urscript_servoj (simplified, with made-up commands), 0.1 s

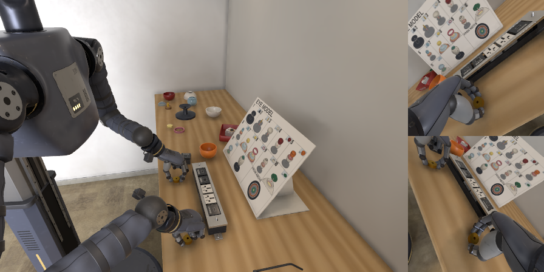R joints 7 46 -45 118 27 -52 15, 392 -144 17, 0 0 -100, 78 63 0, 23, tips 15 28 124, 24 66 126, 6 66 125, -10 40 66, -21 39 60. L joints -6 30 -46 126 -16 -81 61, 347 132 16, 0 0 -100, -99 -13 0, 23, tips 15 -28 125, 24 -65 126, 6 -65 125, -10 -40 65, -22 -39 59. Torso joints 775. Base. Camera 415 -594 610, 5 87 -49, 100 -6 -1
right: servoj([0.1235, 0.7999, -0.7801, 2.0669, 0.4727, -0.9092, 0.2627])
right: rq_move(194)
right: set_thumb([0.015, 0.028, 0.124])
right: set_index([0.024, 0.066, 0.126])
right: set_middle([0.006, 0.066, 0.125])
right: set_ring([-0.010, 0.040, 0.066])
right: set_little([-0.021, 0.039, 0.060])
left: servoj([-0.1080, 0.5247, -0.7950, 2.1959, -0.2875, -1.4053, 1.0679])
left: rq_move(195)
left: set_thumb([0.015, -0.028, 0.125])
left: set_index([0.024, -0.065, 0.126])
left: set_middle([0.006, -0.065, 0.125])
left: set_ring([-0.010, -0.040, 0.065])
left: set_little([-0.022, -0.039, 0.059])
set_torso([0.775])
set_base([0.000, 0.000, 0.0000])

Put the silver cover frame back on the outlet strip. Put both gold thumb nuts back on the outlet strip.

right: servoj([0.1238, 0.8019, -0.7793, 2.0681, 0.4745, -0.9101, 0.2628])
right: rq_move(212)
right: set_thumb([0.016, 0.036, 0.122])
right: set_index([0.023, 0.063, 0.125])
right: set_middle([0.006, 0.064, 0.124])
right: set_ring([-0.010, 0.040, 0.065])
right: set_little([-0.021, 0.039, 0.058])
left: servoj([-0.1076, 0.5246, -0.7947, 2.1972, -0.2870, -1.4073, 1.0670])
left: rq_move(236)
left: set_thumb([0.016, -0.037, 0.122])
left: set_index([0.023, -0.062, 0.124])
left: set_middle([0.006, -0.063, 0.124])
left: set_little([-0.021, -0.039, 0.058])
set_base([0.000, 0.000, 0.0001])
